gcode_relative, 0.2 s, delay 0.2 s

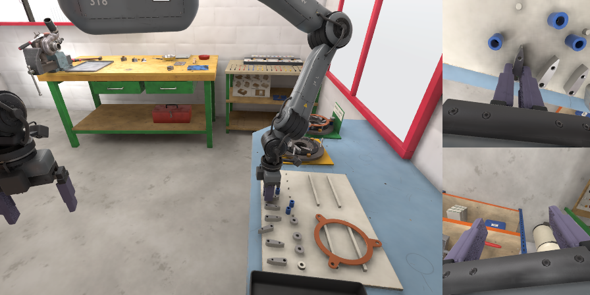R 307 -243 259, 0 0 -100, 0 100 0, 94. L 193 339 31, 0 0 -100, 95 -31 0, 14. Base. Camera 753 -5 613, -82 25 -52, 30 95 -1

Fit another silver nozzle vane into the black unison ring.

T2 G91 G1 X-0.4 Y0.5 Z12.9 A0.0 B0.0 C0.5 S0.3
